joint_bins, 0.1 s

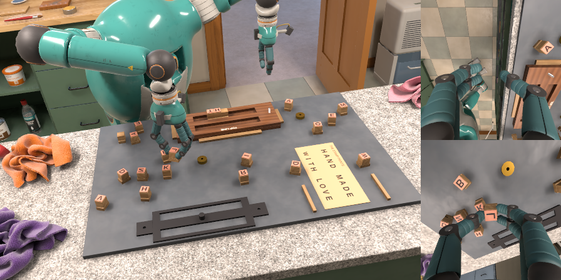R joints 140 70 -111 95 113 -78 16, 547 -231 959, 4 -4 -100, 86 51 2, 17, tips 0 -18 145, 12 17 146, -12 17 146. L joints 135 91 -95 127 -69 85 28, 399 247 966, 0 0 -100, 84 -55 0, 31, tips 0 25 146, 12 -24 147, -12 -23 147. Torso joints 391. Base. Camera 1300 -627 1605, -66 45 -60, 61 79 -9

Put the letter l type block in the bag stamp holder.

128 120 134 134 127 128 107 6 128 128 128 128 128 128 128 128 128 128 128 128 128 128 128 128 63 128 128 128 128 128 128 128 128 128 128 128 128 128
